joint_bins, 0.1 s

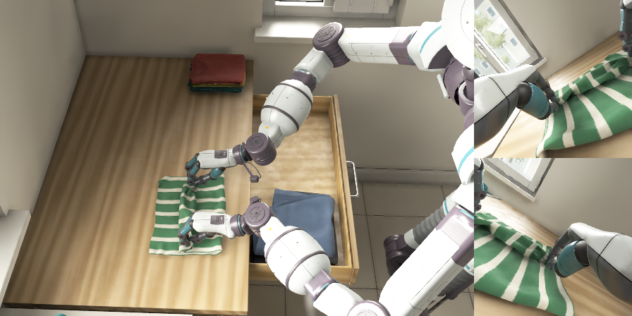R joints 73 46 -86 99 -16 -54 98, 798 -185 144, 50 0 -86, 86 -3 50, 0, tips 24 52 151, 32 70 155, 6 65 152. L joints 61 31 -70 95 -18 -57 81, 804 49 143, 50 -1 -86, -86 3 -50, 0, tips 22 -53 151, 28 -70 154, 6 -65 152. Torso joints 496. Base. Camera 682 1061 1618, -1 -67 -74, -100 1 1

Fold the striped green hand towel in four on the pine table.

128 128 128 129 128 128 128 0 128 128 128 128 128 128 128 128 128 127 128 128 129 127 128 128 0 128 128 128 128 128 128 128 128 128 128 128 128 128
